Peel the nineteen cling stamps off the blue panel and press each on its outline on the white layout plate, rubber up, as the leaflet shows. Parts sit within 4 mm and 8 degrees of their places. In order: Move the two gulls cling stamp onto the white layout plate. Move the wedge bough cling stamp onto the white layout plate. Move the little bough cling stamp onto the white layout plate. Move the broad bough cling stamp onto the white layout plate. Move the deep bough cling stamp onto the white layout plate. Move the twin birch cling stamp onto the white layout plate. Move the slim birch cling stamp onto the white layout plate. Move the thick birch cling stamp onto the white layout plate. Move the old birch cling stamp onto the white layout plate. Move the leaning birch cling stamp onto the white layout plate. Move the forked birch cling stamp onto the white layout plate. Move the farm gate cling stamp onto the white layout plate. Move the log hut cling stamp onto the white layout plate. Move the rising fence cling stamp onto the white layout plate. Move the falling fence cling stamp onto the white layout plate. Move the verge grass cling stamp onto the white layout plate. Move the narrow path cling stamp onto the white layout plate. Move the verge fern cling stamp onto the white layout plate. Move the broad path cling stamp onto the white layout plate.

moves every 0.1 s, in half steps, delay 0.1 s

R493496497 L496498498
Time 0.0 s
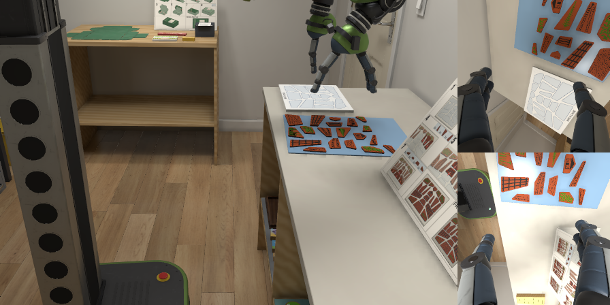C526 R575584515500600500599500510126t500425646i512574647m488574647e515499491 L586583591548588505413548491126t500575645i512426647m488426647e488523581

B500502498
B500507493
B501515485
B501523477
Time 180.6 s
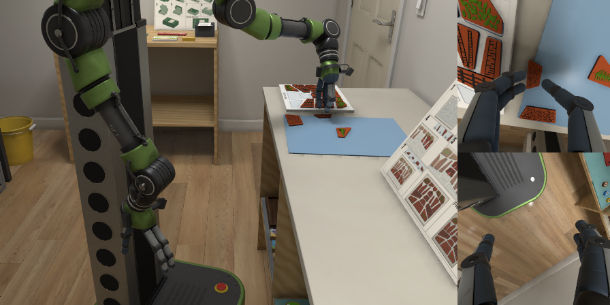C526 R452677463509599488582486444126t500425646i512574647m488574647e426542470 L583624593500600500514500401025t500521645i512480647m488480647e505545576

L498524498500504500500
L498528498
L498524498
L498514498
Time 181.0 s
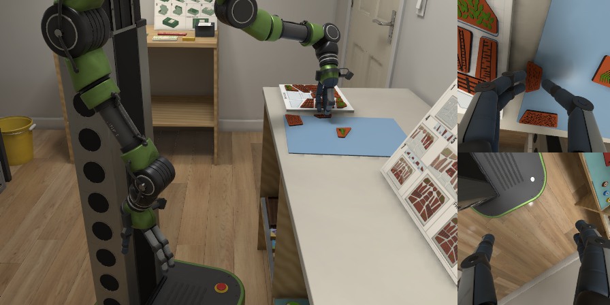C526 R452677463509599488582486444126t500425646i512574647m488574647e426542470 L583628593500600500512500401025t500521645i512480647m488480647e507545576

hold
hold
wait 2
Lt500496500i500505500m500505500
hold
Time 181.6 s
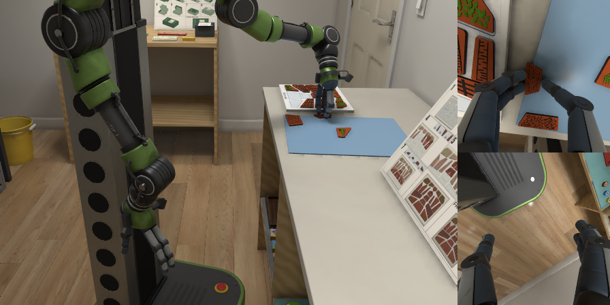C526 R452677463509599488582486444126t500425646i512574647m488574647e426542470 L583629593500600500512500401025t500521645i512480647m488480647e507545576

Lt500495500i500506500m500506500
Lt500498500i500506500m500506500
Lt500498499i500503499m500503499
Lt500495498i500504498m500504498
hold
Lt500494498i500505498m500505498
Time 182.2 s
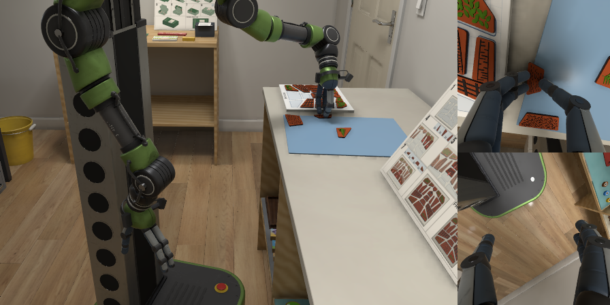C526 R452677463509599488582486444126t500425646i512574647m488574647e426542470 L583629593500600500512500401012t500515644i512486646m488486646e507545576

Lm500505499
L498498500t500494498i500505498
Lt500493498i500506498m500506498
Lt500492497
L500496500t500491497i500507498m500507498
L500494500t500490496m500507497
L500492500
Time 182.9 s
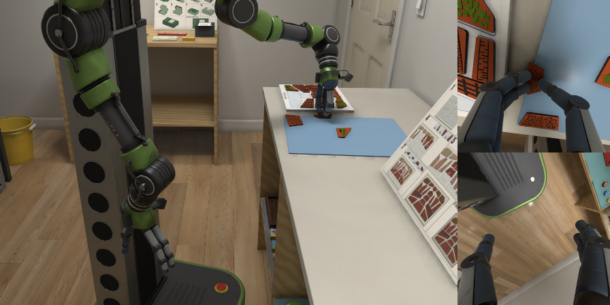C526 R452677463509599488582486444126t500425646i512574647m488574647e426542470 L583629593500600500512500401011t500515645i512487646m488487646e507545576

L498490500t500489496i500509497m500509497
L498488498
L498482498
L498478498
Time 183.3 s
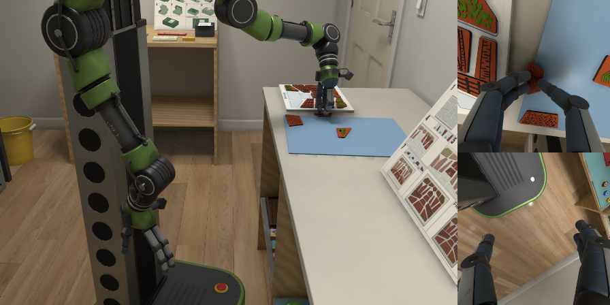C526 R452677463509599488582486444126t500425646i512574647m488574647e426542470 L583627593500600500512500401011t500514645i512487647m488487647e507545576

L498482500
hold
hold
hold
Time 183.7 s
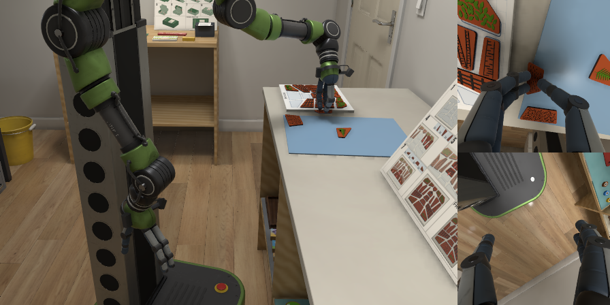C526 R452677463509599488582486444126t500425646i512574647m488574647e426542470 L583625593500600500512500401011t500514645i512487647m488487647e506545576

L498484502500498500500
L498468510500492500500
L493458538500468500500
L489458572500440500500
L482470610500406500500
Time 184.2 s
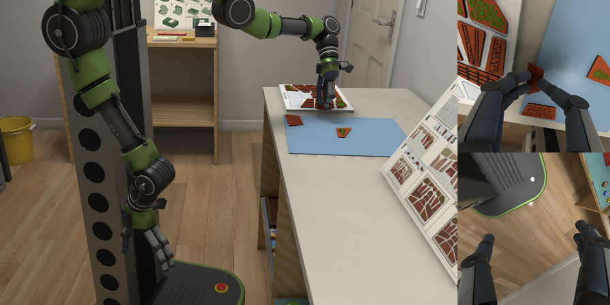C526 R452677463509599488582486444126t500425646i512574647m488574647e426542470 L583620596500600500522500402011t500514645i512487647m488487647e503546576

L478484638500384500500
L475494654500370500500
L475498660502368500500
L477504650502376500500
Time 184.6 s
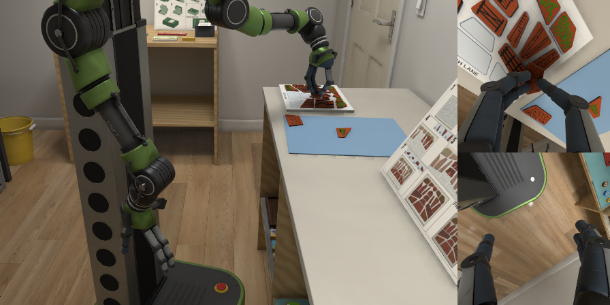C526 R452677463509599488582486444126t500425646i512574647m488574647e426542470 L580617616499600499571500430011t500514645i512487647m488487647e500546577

L482510630502394498500
L486520594502424498500
L491526558504452500500
L494522528
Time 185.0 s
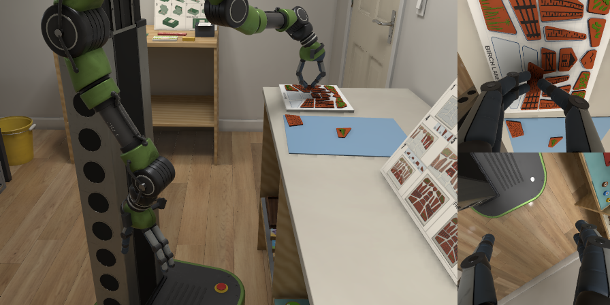C526 R452677463509599488582486444126t500425646i512574647m488574647e426542470 L577619639500600499599500488011t500514645i512487647m488487647e500546581

hold
L498502502502498500500
hold
hold
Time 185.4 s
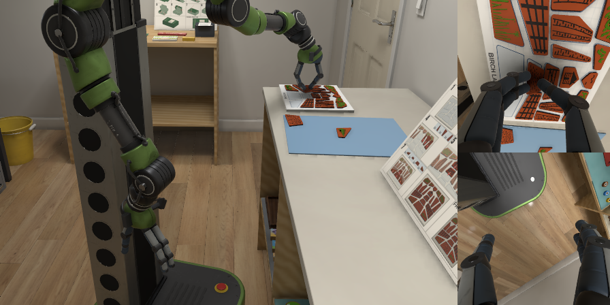C526 R452677463509599488582486444126t500425646i512574647m488574647e426542470 L576622643500600500600500498011t500514645i512487647m488487647e501545582

hold
hold
L500498498
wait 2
L498510498500498498500t500491497i500508497m500508497
L496522498500496498500t500493497i500506497m500506497
L496530498t500494498i500505498
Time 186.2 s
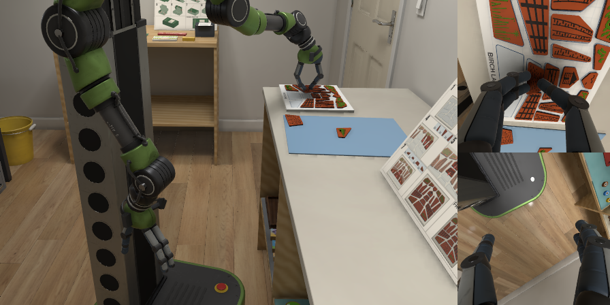C526 R452677463509599488582486444126t500425646i512574647m488574647e426542470 L576623643500600500600500498011t500515645i512487647m488487647e501545582

L496526498t500495498m500505498
L498518498i500504498
L498512498m500504498
L500508498t500496499i500504499m500504499
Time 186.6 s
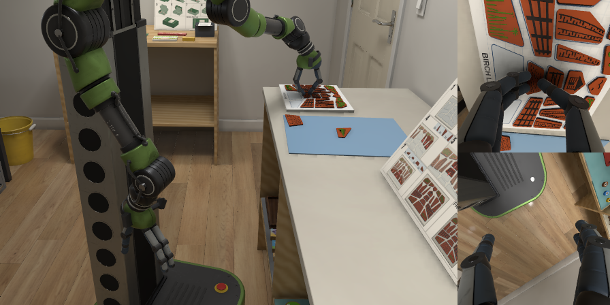C526 R452677463509599488582486444126t500425646i512574647m488574647e426542470 L576627643501600500600499500011t500515645i512487646m488487646e501545583

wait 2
Li500503499
Lm500503499
hold
L498504498t500497499
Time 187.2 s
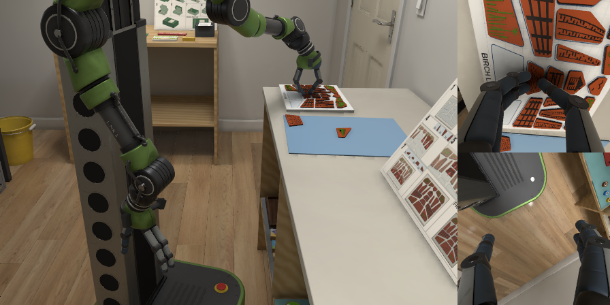C526 R452677463509599488582486444126t500425646i512574647m488574647e426542470 L576627642501600500600499500011t500515645i512487646m488487646e502545583

Lt500500499i500499500m500499500
L498502498t500504500i500496500m500496500
L500498498t500505501i500495501m500495501
L498490498i500494501m500494501
L498478498t500504501
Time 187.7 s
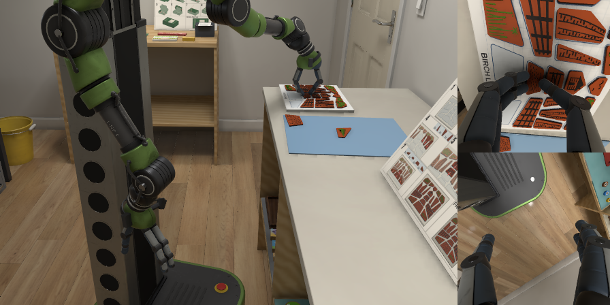C526 R452677463509599488582486444126t500425646i512574647m488574647e426542470 L576627642501600500600499500018t500518645i512483646m488484646e501545583

L500462488t500501500i500499500m500499500
L502446474500502500500
L511446440500504500500
L518462400500506500500
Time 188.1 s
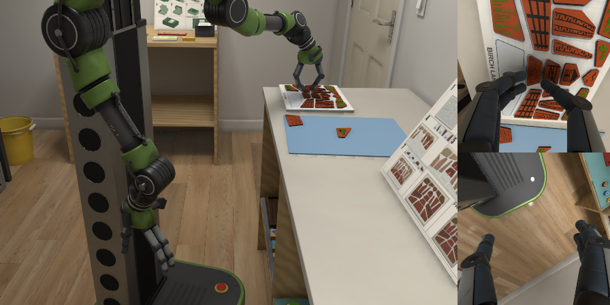C526 R452677463509599488582486444126t500425646i512574647m488574647e426542470 L576621640501600500600499499022t500520645i512481647m488481647e500546581

L522482364500510500500
L525494342500512500500
L527496336498514500500
L529498334498516500500
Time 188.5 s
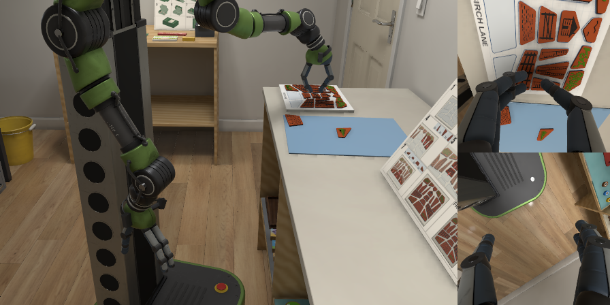C526 R452677463509599488582486444126t500425646i512574647m488574647e426542470 L580617617500600501600500493021t500520645i512481647m488481647e493547572

L529498336498518500500
L527500336498518500500
L529500336498518500500
L527500336498518500500
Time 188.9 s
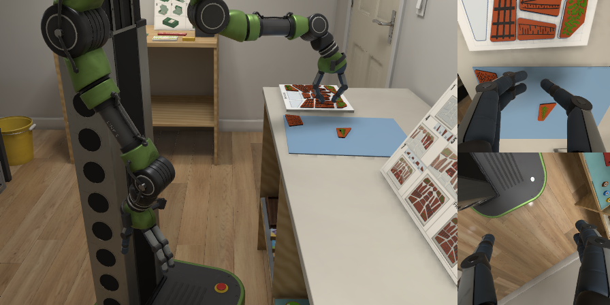C526 R452677463509599488582486444126t500425646i512574647m488574647e426542470 L585617589500600500599500483021t500520645i512481647m488481647e487548567

L527506346498518498500
L522516366498516498500
L518528402
L511536442498506500500
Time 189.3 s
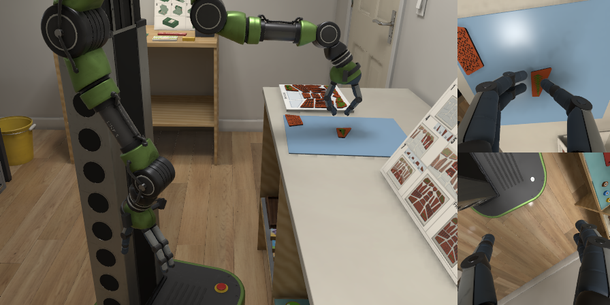C526 R452677463509599488582486444126t500425646i512574647m488574647e426542470 L590619564500600500596500473021t500520645i512481647m488481647e487548567

L504534474
hold
L498508498
hold
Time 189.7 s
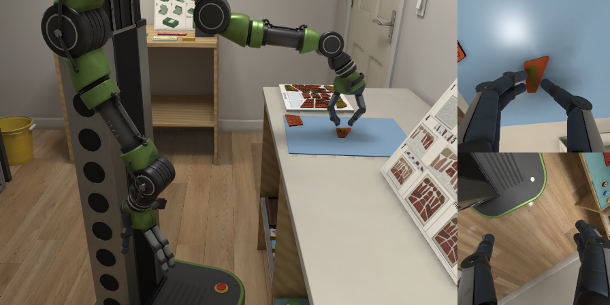C526 R452677463509599488582486444126t500425646i512574647m488574647e426542470 L591624559500600500596500472021t500520645i512481647m488481647e490548567

hold
hold
hold
L500500502
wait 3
L498514500t500504500i500496500m500496500
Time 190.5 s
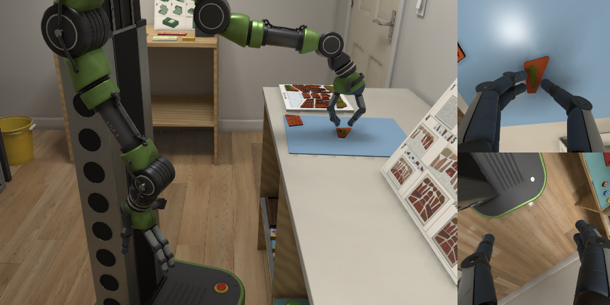C526 R452677463509599488582486444126t500425646i512574647m488574647e426542470 L591624559500600500596500472021t500520645i512481647m488481647e490548567

L498528500t500509500i500492500m500491500
L498532500t500508500i500492500m500492500
L500526500
hold
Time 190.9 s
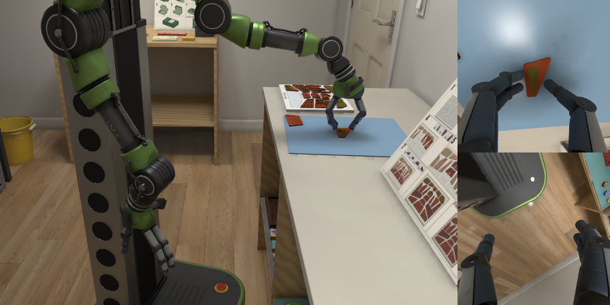C526 R452677463509599488582486444126t500425646i512574647m488574647e426542470 L591628559500600500596500472035t500527645i512475647m488475647e491548567

L498506500
hold
hold
Lt500495500i500505500m500505500
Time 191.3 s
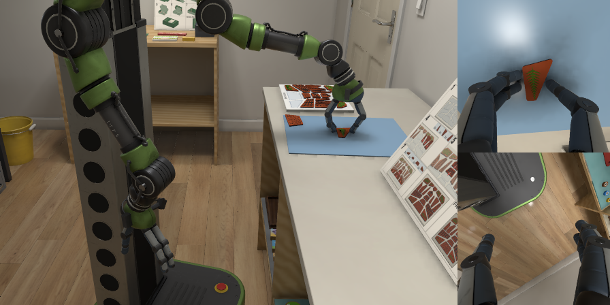C526 R452677463509599488582486444126t500425646i512574647m488574647e426542470 L591629559500600500596500472039t500528645i512473647m488473647e492548567

hold
Lt500495500i500505500m500505500
Lt500495500i500505500m500505500
Lt500499500i500501500m500505500
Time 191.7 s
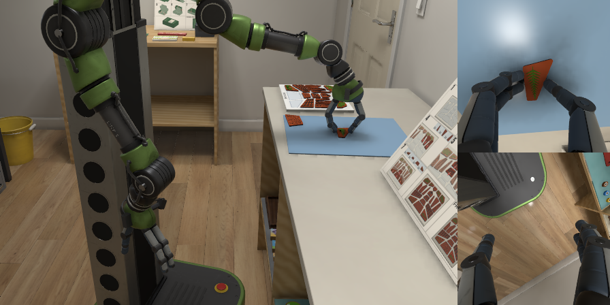C526 R452677463509599488582486444126t500425646i512574647m488574647e426542470 L591629559500600500596500472029t500524646i512477647m488478647e492548567

Lt500501500m500505500
Lm500505500
Lt500496499i500504499m500502499
Lt500492498i500506498m500503498
hold
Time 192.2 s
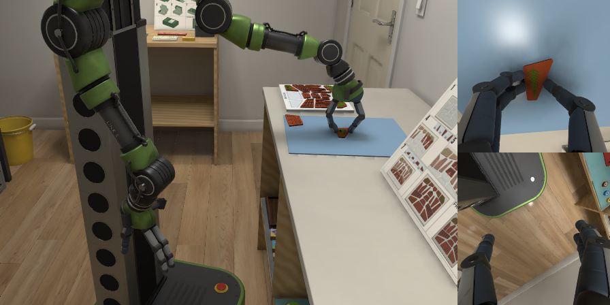C526 R452677463509599488582486444126t500425646i512574647m488574647e426542470 L591629559500600500596500472027t500524646i512477647m488482647e492548567

Lm500503499
L500500500i500505499m500503499
Lt500496499m500504499
L500498500t500495499i500505499
L500496500t500494498i500506499m500505499
L500494500
L498488500t500493497i500507498m500506498
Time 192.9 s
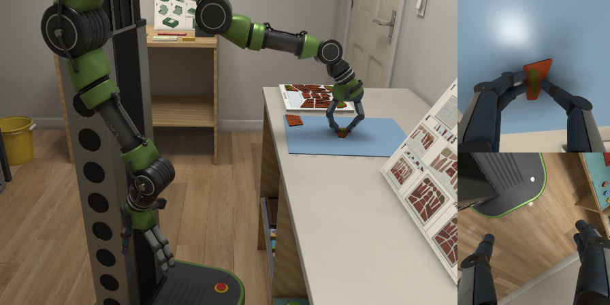C526 R452677463509599488582486444126t500425646i512574647m488574647e426542470 L591629559500600500596500472020t500519645i512480646m488483646e492548567

L498476500t500492497i500508498m500507498
L494458508t500491497i500509497m500508497
L490440522t500490496
L475440552
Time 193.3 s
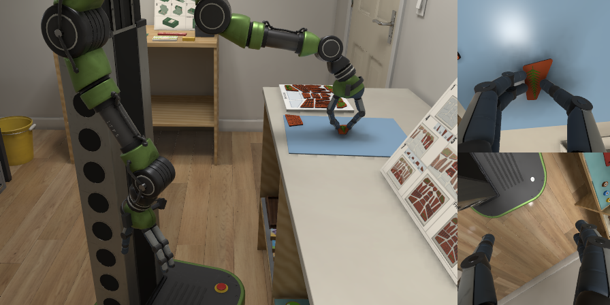C526 R452677463509599488582486444126t500425646i512574647m488574647e426542470 L591625559500600500596500472020t500519644i512480646m488483646e490548567

L458458587
L444478619502498500500
L438492637502494500500
L434498643502492500500
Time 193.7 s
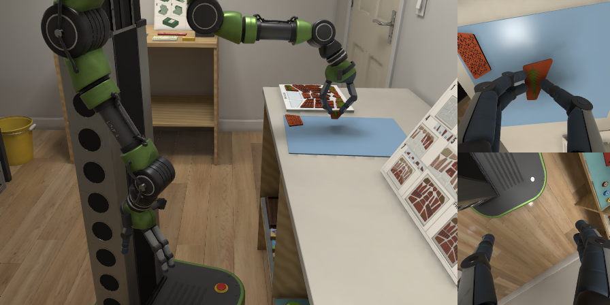C526 R452677463509599488582486444126t500425646i512574647m488574647e426542470 L585618572500600500596500472020t500518644i512480646m488483646e483548567

L433500645500492500500
L434500643500492500500
L436500643502490500500
L440504631502490502500
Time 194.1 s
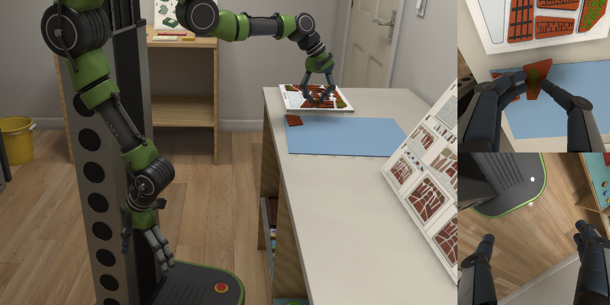C526 R452677463509599488582486444126t500425646i512574647m488574647e426542470 L572617599501600499597499477020t500518644i512480646m488483646e480547563

L446510617502492502500
L458518589502494502500
L473524560
L485524532
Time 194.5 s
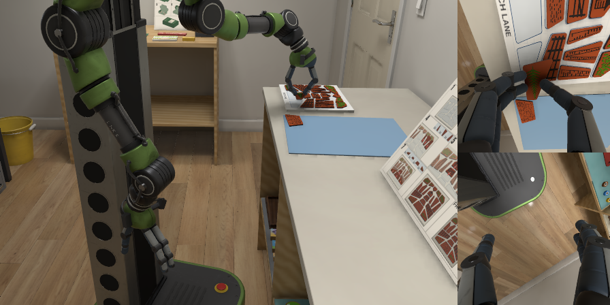C526 R452677463509599488582486444126t500425646i512574647m488574647e426542470 L564619617501600500598499481020t500518644i512480646m488483646e483548564

L494514514
hold
L498500498500498500500
L498500498
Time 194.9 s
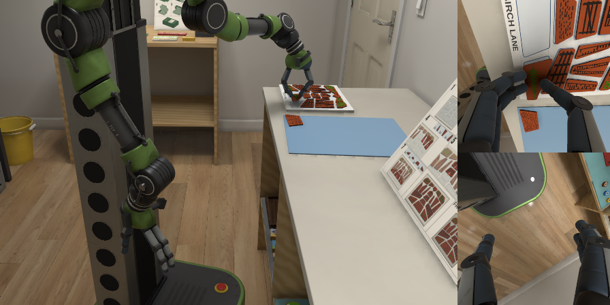C526 R452677463509599488582486444126t500425646i512574647m488574647e426542470 L563622621500600500598500482020t500518644i512480646m488483646e485548565

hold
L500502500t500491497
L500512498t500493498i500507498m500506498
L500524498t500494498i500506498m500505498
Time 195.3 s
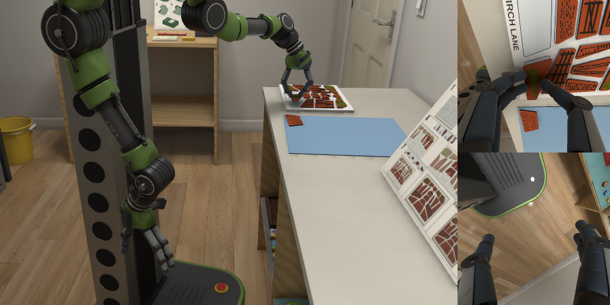C526 R452677463509599488582486444126t500425646i512574647m488574647e426542470 L562622621500600500599500483020t500518644i512480646m488483646e485548565

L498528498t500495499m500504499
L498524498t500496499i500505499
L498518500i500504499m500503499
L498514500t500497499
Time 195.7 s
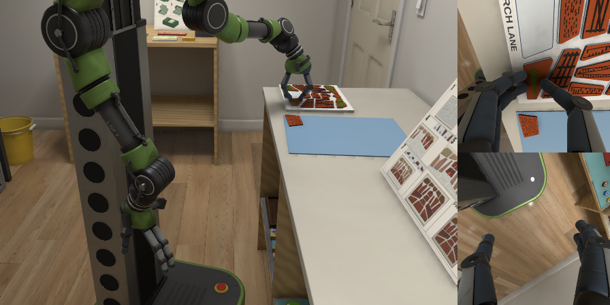C526 R452677463509599488582486444126t500425646i512574647m488574647e426542470 L562626621500600500599500483019t500519645i512481646m488484646e485548566

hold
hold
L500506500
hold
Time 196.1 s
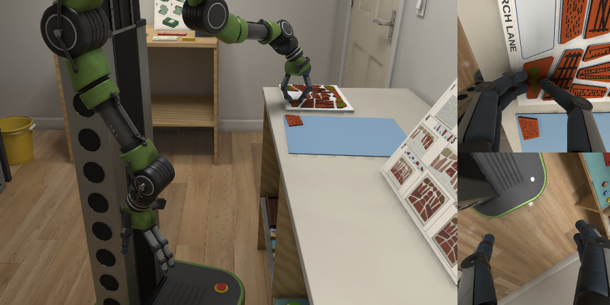C526 R452677463509599488582486444126t500425646i512574647m488574647e426542470 L562627621500600500599500483019t500519644i512481646m488484646e486548566

Lt500498499
Li500502500m500501500
Lt500494498i500505499m500504499
L500504500t500490497i500508498m500507498
L500502500
L500500500
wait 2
L500498500
hold
L500496500
L500494500
L498490500
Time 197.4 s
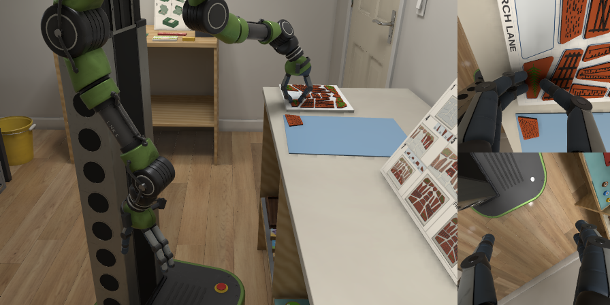C526 R452677463509599488582486444126t500425646i512574647m488574647e426542470 L563627621500600500599500483018t500518644i512481646m488484646e486548566

L498488498
L498488498
hold
hold
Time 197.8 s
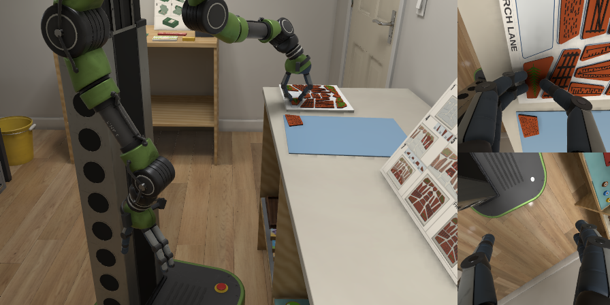C526 R452677463509599488582486444126t500425646i512574647m488574647e426542470 L562625621500600500599500483018t500518644i512481646m488484646e485548566

L500498500
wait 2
L498502496500498500500t500493498i500507498m500506498
L496506494t500494498i500505498m500505498
L496510492500496500500t500495498m500504498
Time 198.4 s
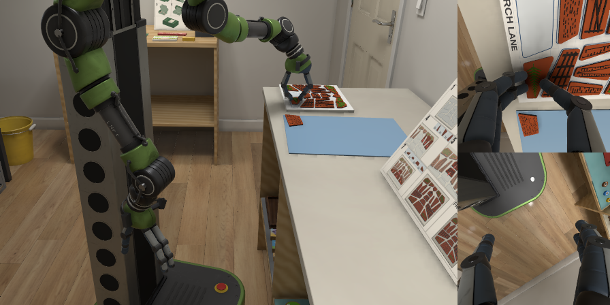C526 R452677463509599488582486444126t500425646i512574647m488574647e426542470 L562625621500600500599500483018t500518644i512481646m488484646e485548566

L498512496t500496499i500504499m500503499
L500512498i500503499
L500510500t500497499m500502499
hold
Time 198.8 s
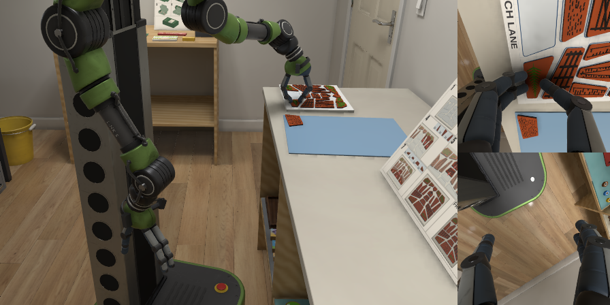C526 R452677463509599488582486444126t500425646i512574647m488574647e426542470 L562627620500600500599500485019t500518645i512481646m488484646e485548565

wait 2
Lt500498500i500502500m500501500
Lt500501500i500499500m500498500
L498500500t500505501i500497501m500494501
L498498500t500506501i500496501m500493501
L498490498t500506501i500495501
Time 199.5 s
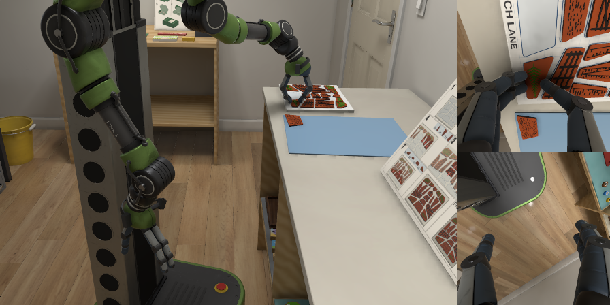C526 R452677463509599488582486444126t500425646i512574647m488574647e426542470 L562627620500600500599500485023t500520645i512480646m488481646e485548565

L500478496i500497500
L498458488500498500500t500501500i500499500
L496444474500496500500
L489450436500488500500
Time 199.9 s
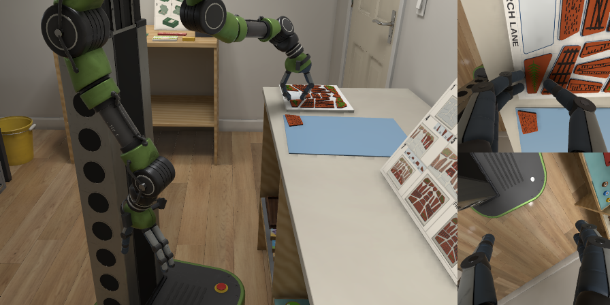C526 R452677463509599488582486444126t500425646i512574647m488574647e426542470 L562623619500600500599500485030t500525645i512477647m488478647e484548564

L484466396500482500500
L480484364500478500500
L479496354500480500500
L480510366500484498500
